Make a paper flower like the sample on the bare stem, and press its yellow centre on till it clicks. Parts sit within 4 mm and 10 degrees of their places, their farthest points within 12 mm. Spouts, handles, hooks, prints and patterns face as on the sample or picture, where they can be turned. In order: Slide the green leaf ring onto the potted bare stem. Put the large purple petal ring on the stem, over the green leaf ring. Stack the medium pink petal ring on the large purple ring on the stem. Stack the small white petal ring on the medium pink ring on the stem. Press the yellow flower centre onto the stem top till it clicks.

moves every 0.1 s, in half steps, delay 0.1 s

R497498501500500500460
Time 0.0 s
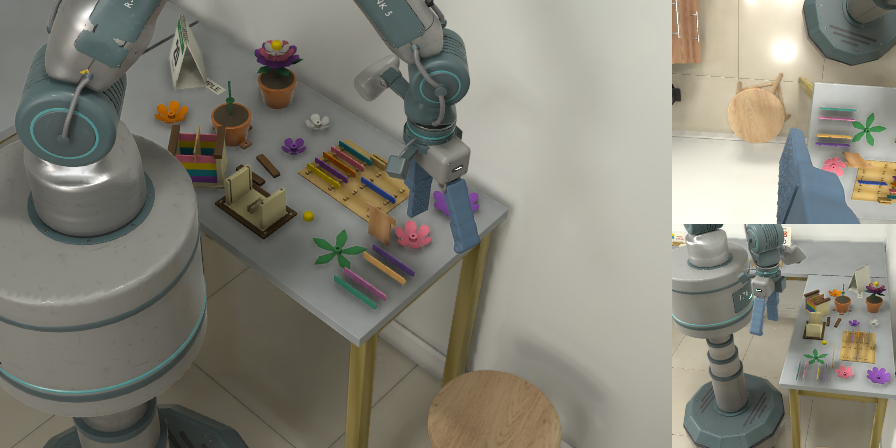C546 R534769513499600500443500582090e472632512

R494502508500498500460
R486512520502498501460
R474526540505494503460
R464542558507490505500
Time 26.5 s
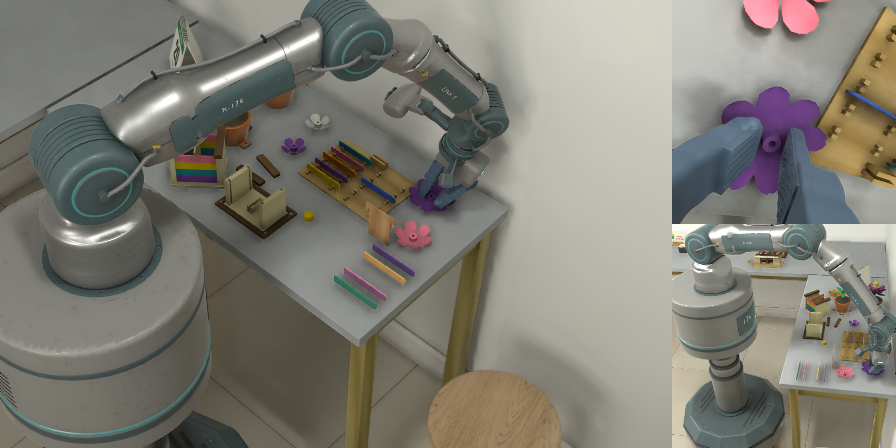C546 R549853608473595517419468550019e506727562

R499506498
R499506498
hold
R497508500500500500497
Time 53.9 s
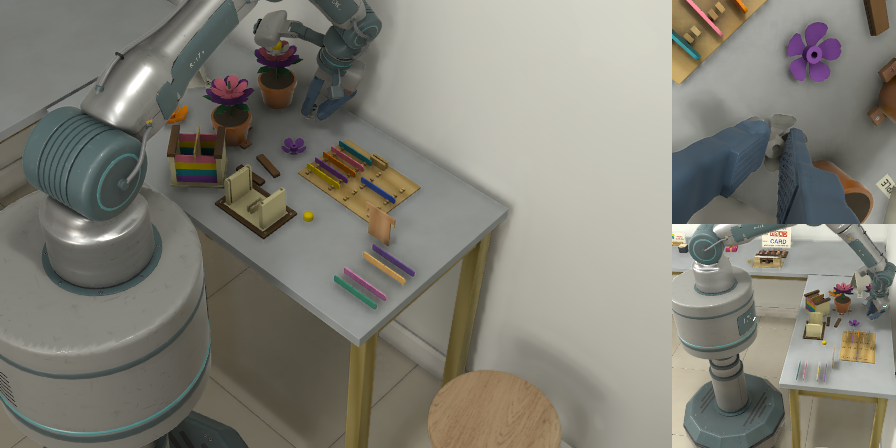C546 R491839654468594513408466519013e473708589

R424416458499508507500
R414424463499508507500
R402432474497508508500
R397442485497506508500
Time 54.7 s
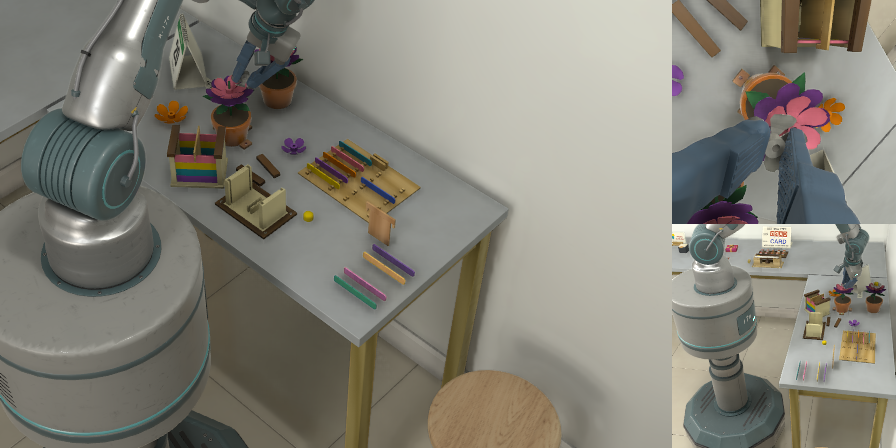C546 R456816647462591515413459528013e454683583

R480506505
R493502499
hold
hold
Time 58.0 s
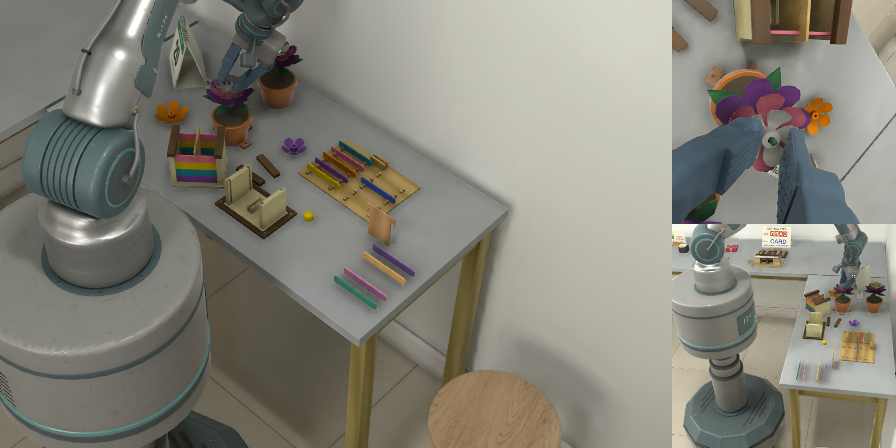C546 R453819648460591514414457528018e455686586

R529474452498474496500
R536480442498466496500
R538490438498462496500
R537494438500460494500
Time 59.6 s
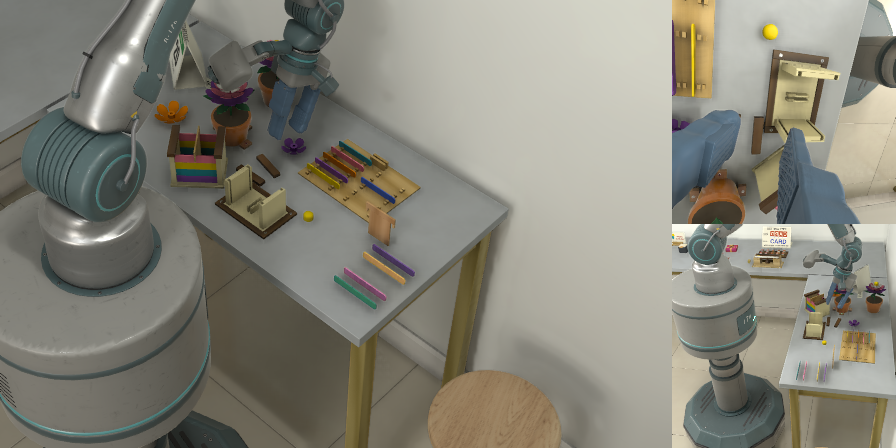C546 R479819608476595482427470438035e464679575

R531524454502462494500
R529528454502462497500
R531534455503462497500
R529540456504462496500
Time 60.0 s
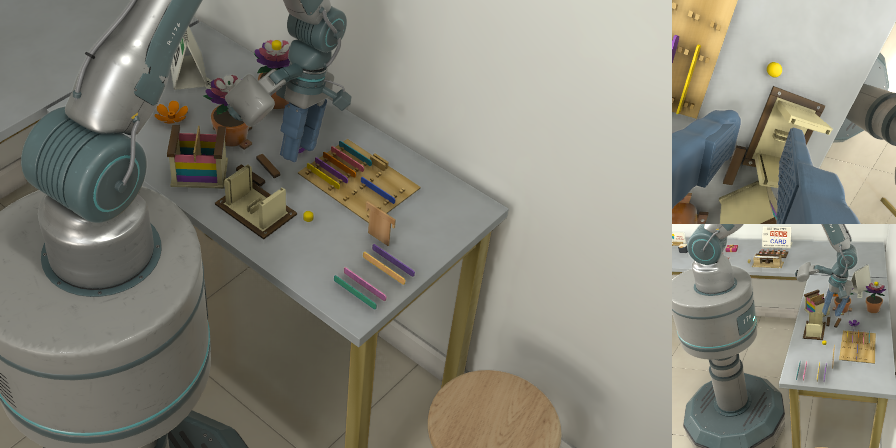C546 R486824599484596478446473420035e466680574

R527548460503462495500
R525554465504462495500
R520566471503466498500
R514570479504472498500
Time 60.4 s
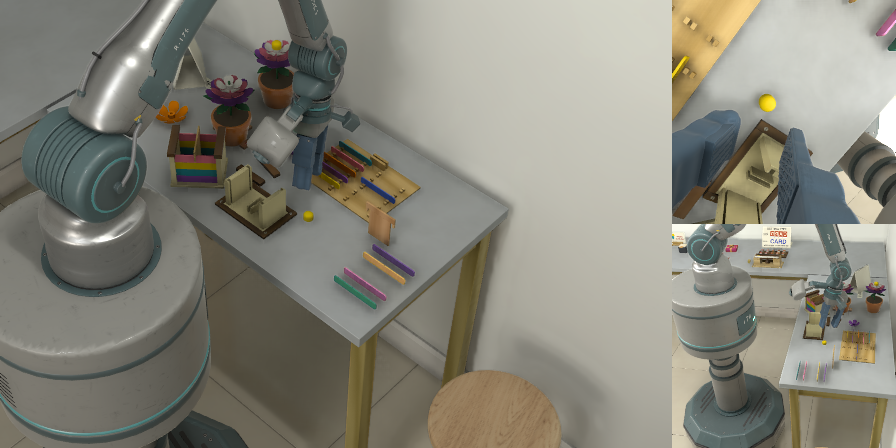C546 R492837591492597478471477407035e473687575

R509560485501482497500
R503542492
R501520497
hold
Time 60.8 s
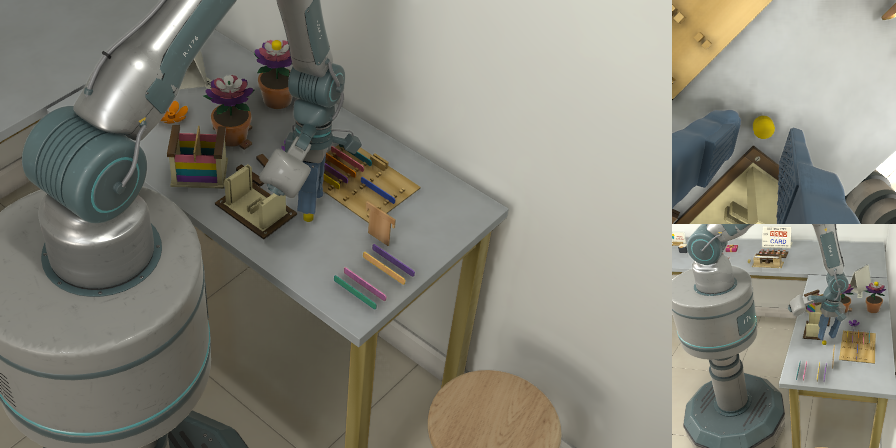C546 R493846589495597478479477405035e476693578

R500498500
hold
R499498498
hold
R499498498502500499489
R499508498
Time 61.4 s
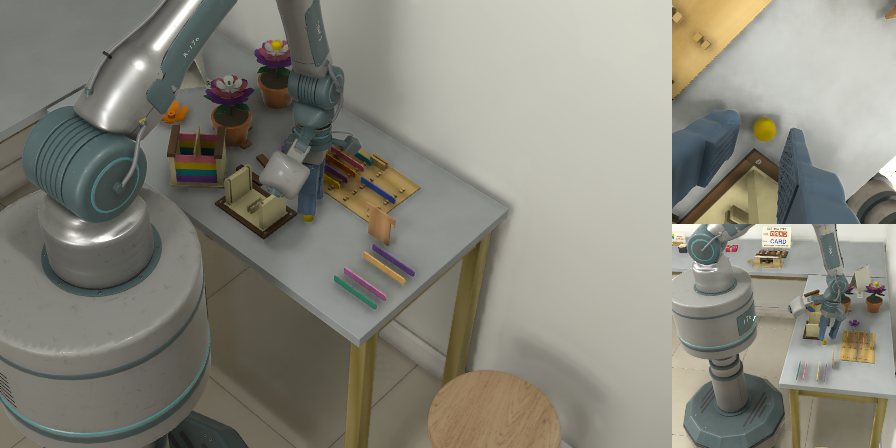C546 R493847590495597478478478405035e476694579

R497516499500498500500
R497522499
R497520499500498500500
R499518496
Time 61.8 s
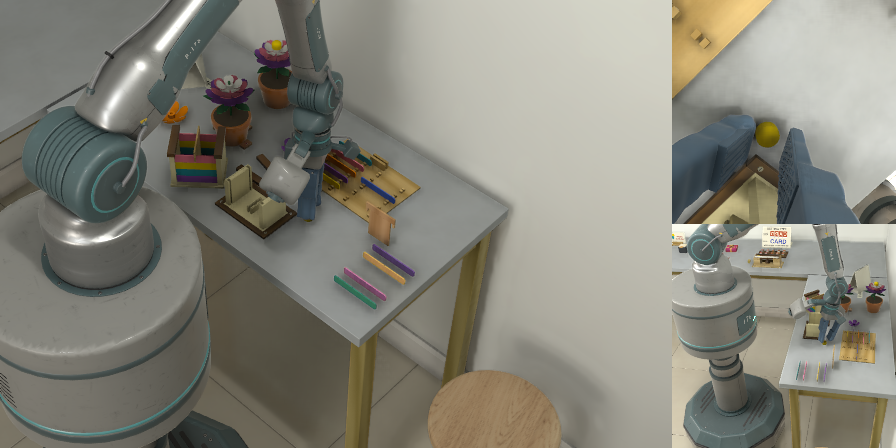C546 R493851590495597478479478405024e477697580

R499514498
R500512500
R499508498
R499504498
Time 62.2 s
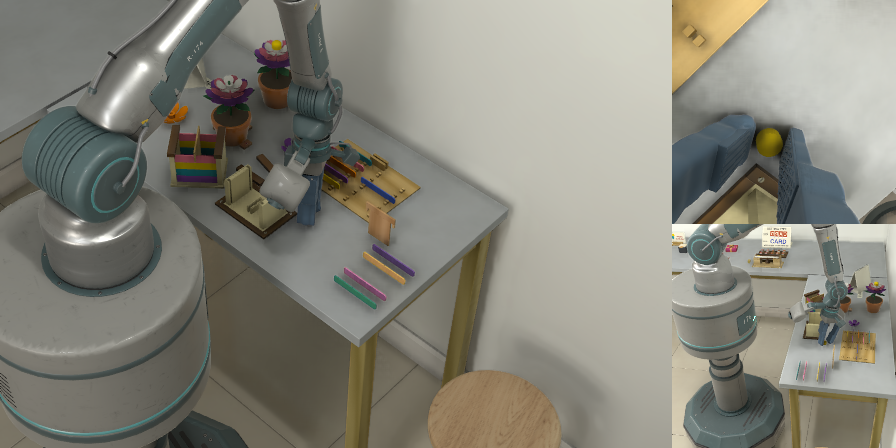C546 R493854590495598478479478405024e478700581

R499500498500500500491
hold
hold
hold
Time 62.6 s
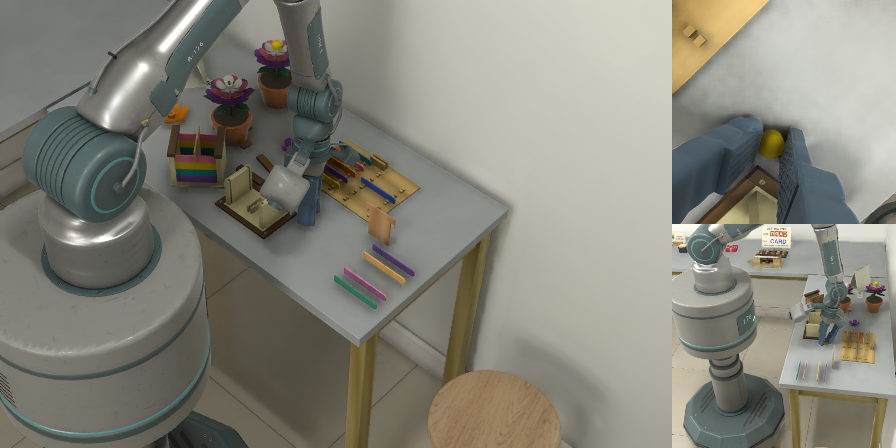C546 R493854590495598478479478405018e478700581

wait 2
R499484498
R498466501500504500491
R496450520500516500500
R490446539500526500500
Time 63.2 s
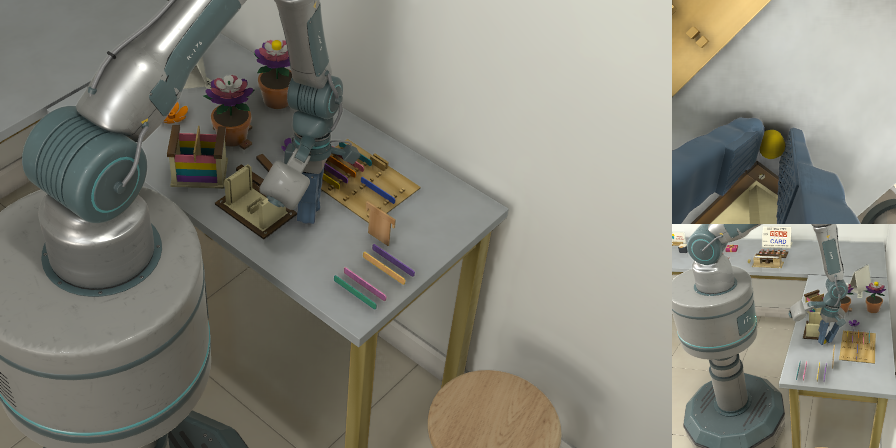C546 R493851590495597478479478405018e477698581

R484448555500534500500
R480450559501538502500
R480454557501540502500
R478458556501538502500
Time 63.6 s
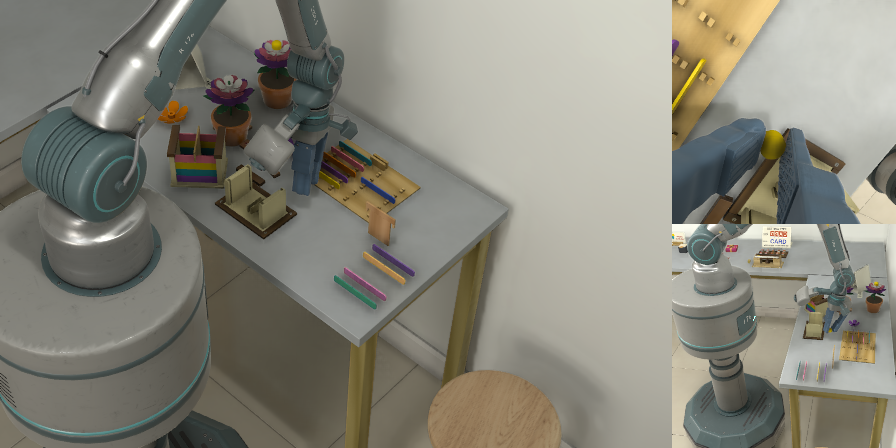C546 R489840601490597480455477414016e471691581

R476460553500538503500
R473462550500538503500
R474462549501540501500
R472464548501540501500
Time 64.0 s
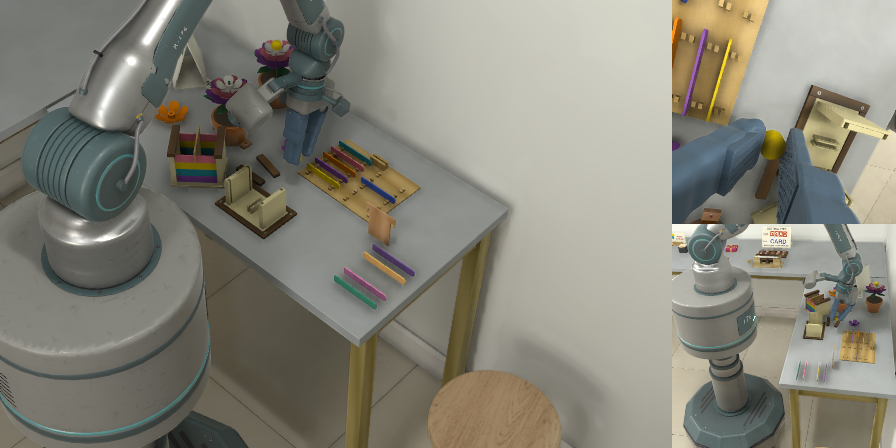C546 R485833611485597482436476427016e468689581

R471464549502538501500
R470466547501538503500
R468466546501538503500
R466468545501538503500
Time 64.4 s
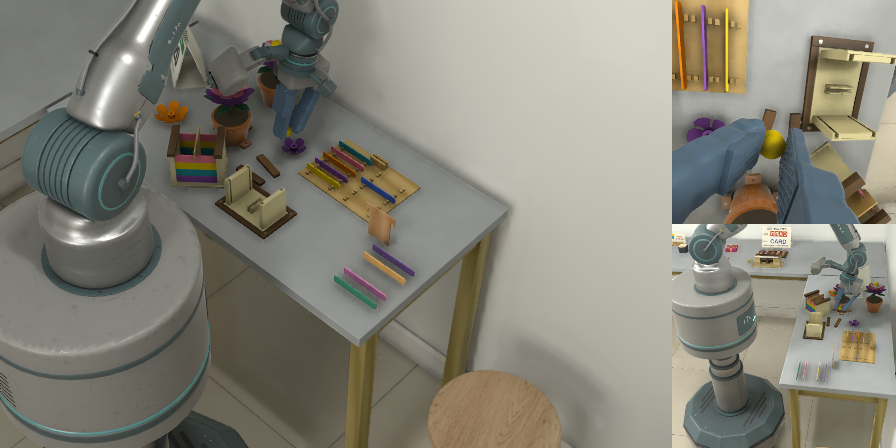C546 R480827621480597487419476447016e463687582

R464468545502538501500
R461468546501540503500
R458468547501540502500
R454468546502538502500
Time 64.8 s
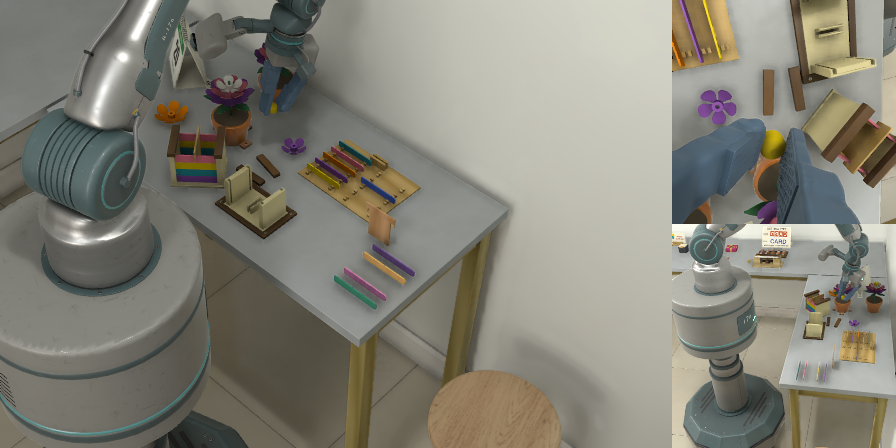C546 R471820632476597493406475475016e458684582

R448470546502538502500
R444472547500538502500
R439480549500534502500
R438488546502528502500
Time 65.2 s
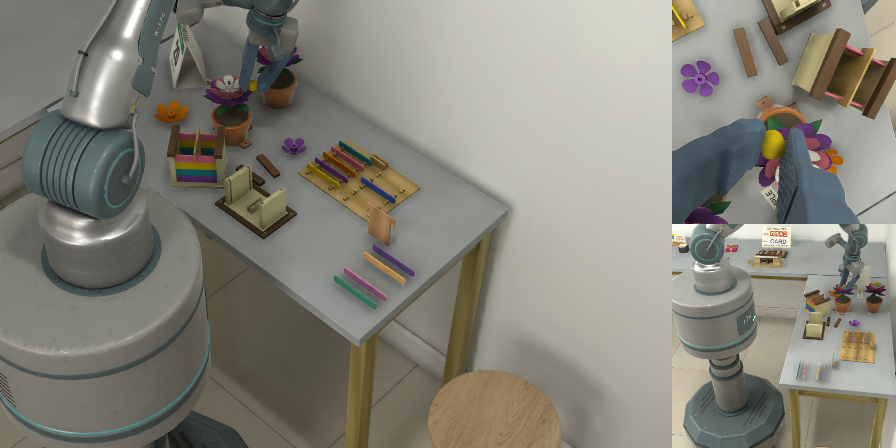C546 R462815641475597499403475498016e453682583

R450504532502516502500
R471516516
R487514505
R496504501502500500500
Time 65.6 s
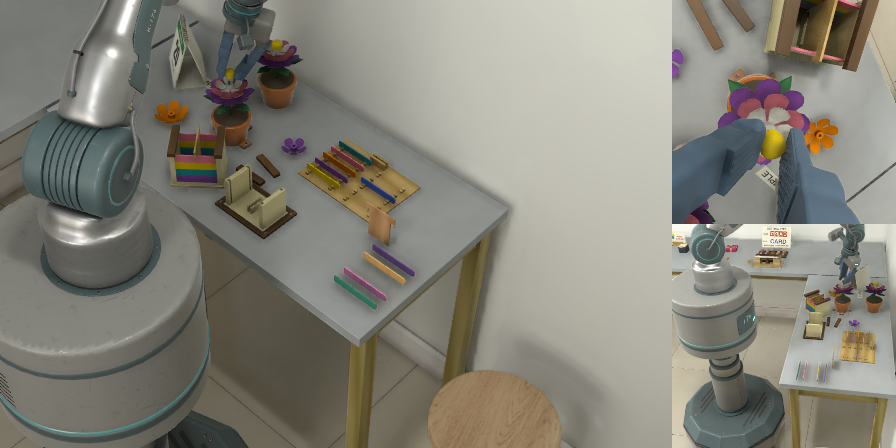C546 R452816648474597503404474510016e448683586

hold
hold
hold
R502500498500500502500
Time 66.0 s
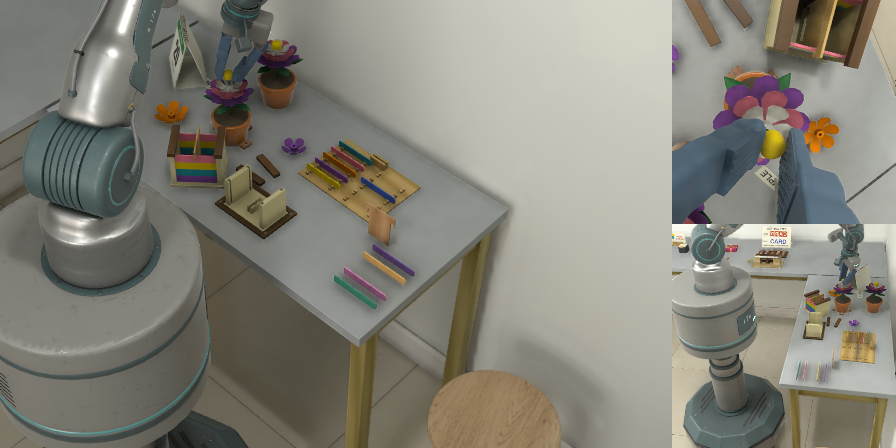C546 R452817648474597503404474510016e447683586

R502502498499500504500
R501504496499500506500
R500506498
R499508496
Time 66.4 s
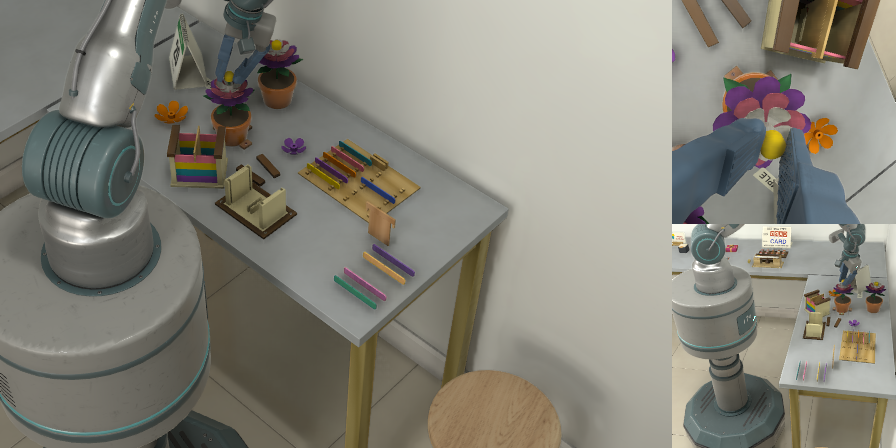C546 R452818648471596503405471510016e449684587

R498508499
R500508498
R500510498
R499510496
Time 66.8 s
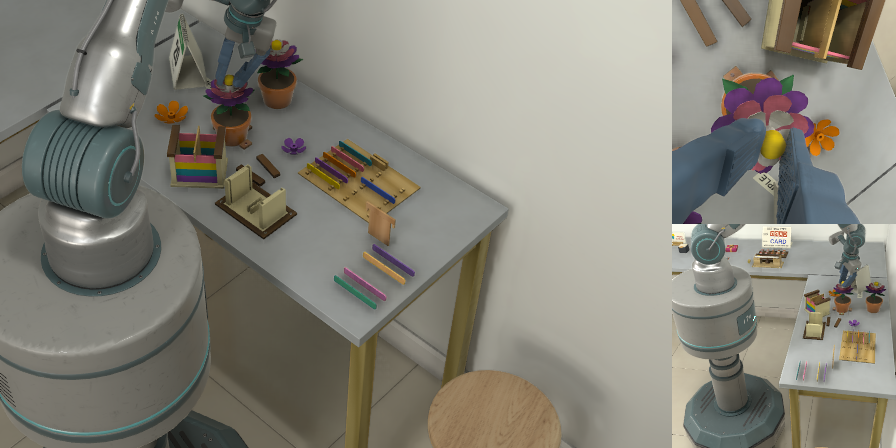C546 R452820648471596503405471510016e449686588

R499510496
R499508496
R500498498
hold
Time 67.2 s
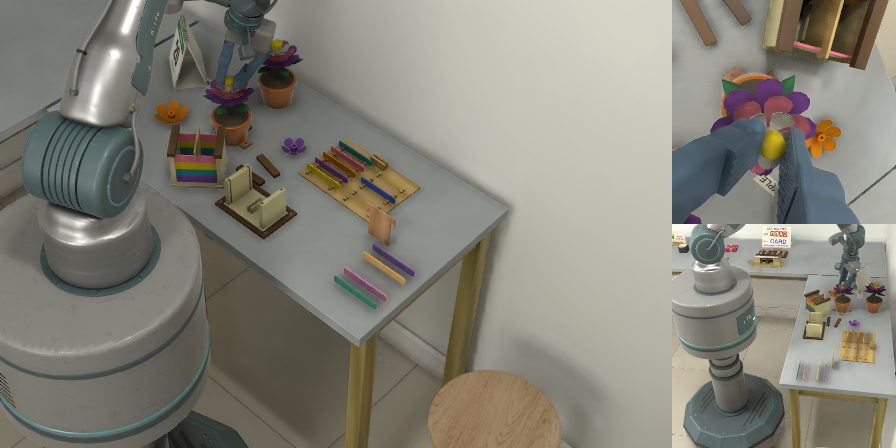C546 R452821648472596503405471510016e449686588

hold
hold
hold
hold
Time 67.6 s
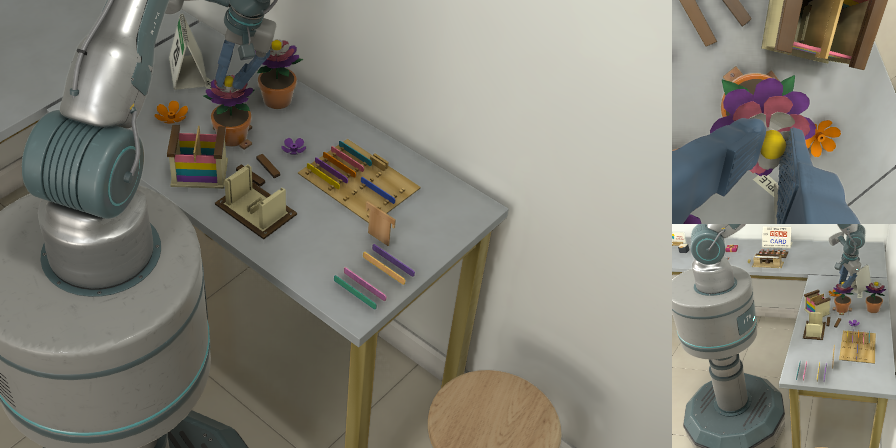C546 R452821648471596503405471510016e449686588

R501496496
R501494496
hold
hold
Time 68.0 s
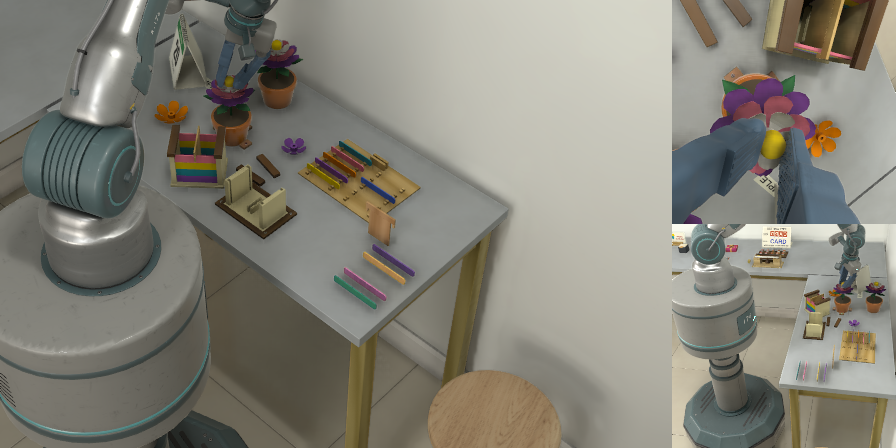C546 R452821648472596503405471510016e449686588

R500494498500500500510
R500496498500500500507
R500494498
R499486496
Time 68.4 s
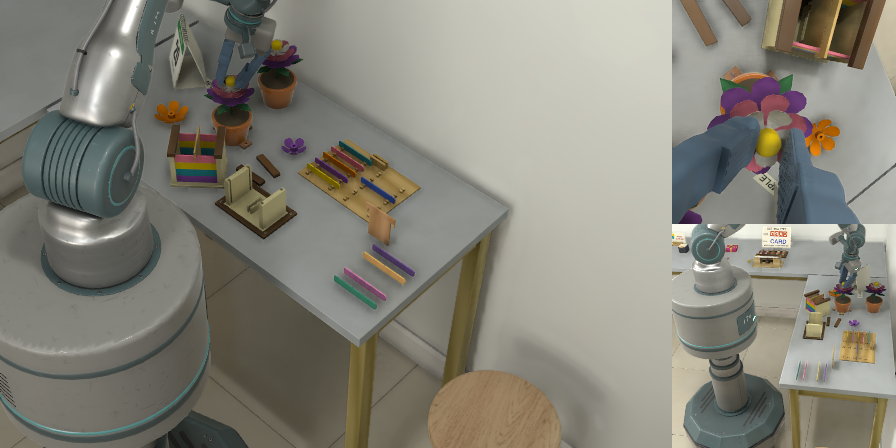C546 R452820648472596503405471510023e449685588

R499468496500500500537
R497440486
R493426473
R487424456
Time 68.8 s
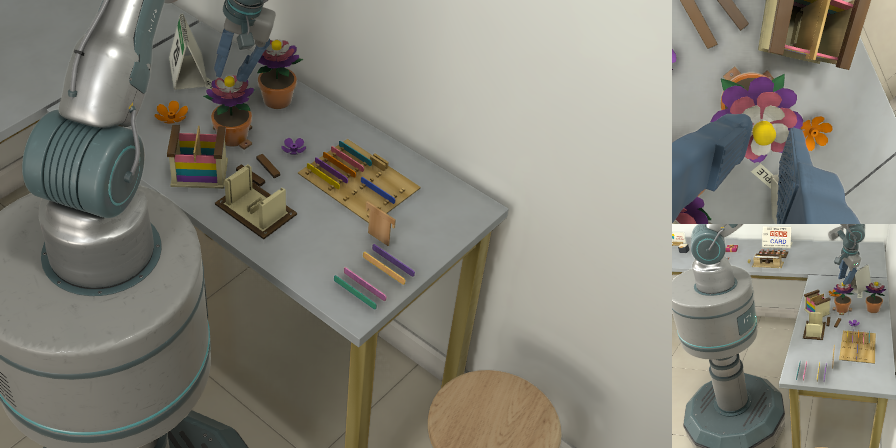C546 R452811646472596503405472510047e447679583

R484432444
R485450448
R489466464
R493484481
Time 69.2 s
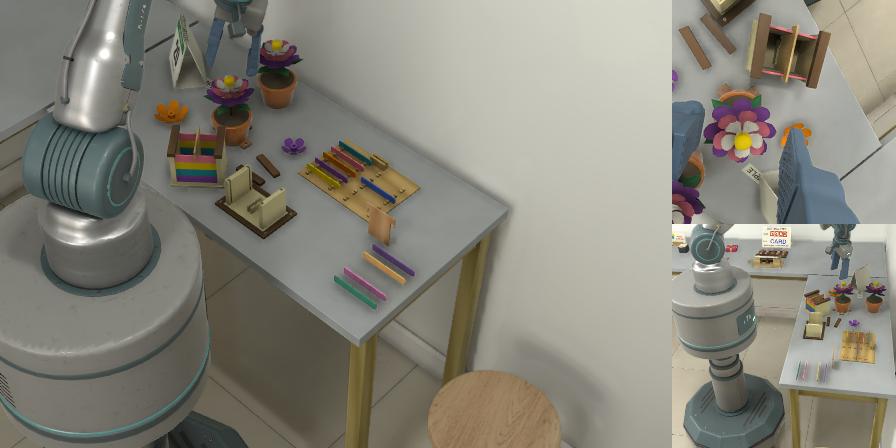C546 R449801637472596503405472510060e444670575

hold
hold
hold
hold
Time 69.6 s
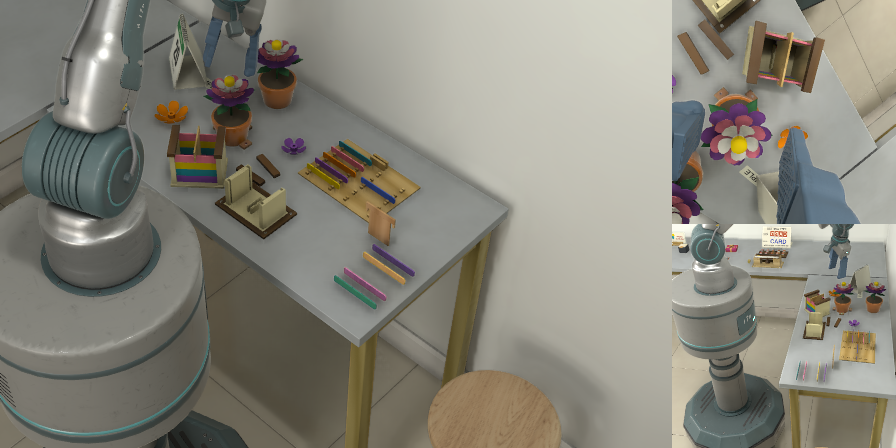C546 R449800636472596503405471510060e444668573

hold
hold
hold
hold
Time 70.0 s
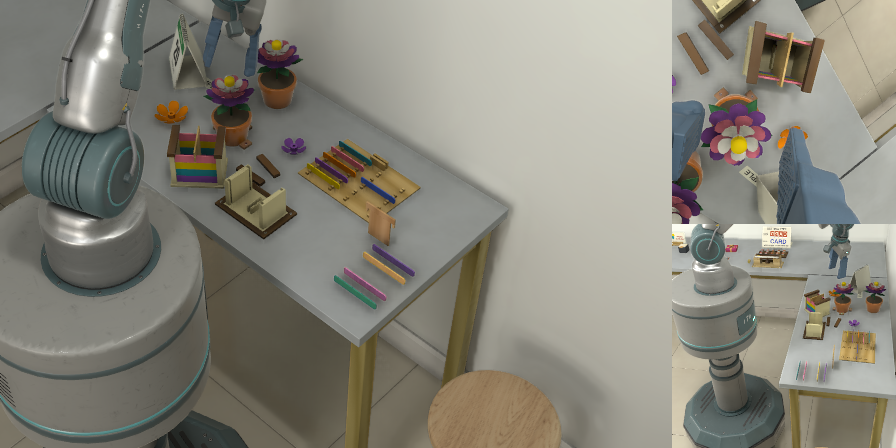C546 R449800636472596503405471510060e444668573

hold
hold
hold
hold
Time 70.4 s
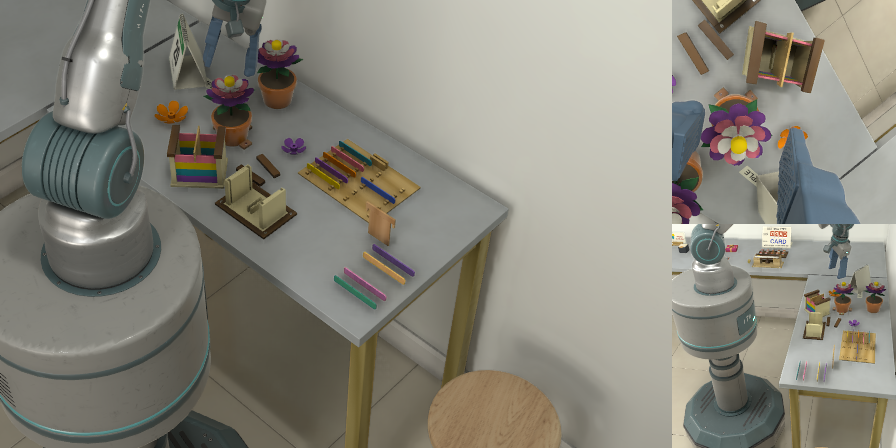C546 R449800636472596503405471510060e444668573

done
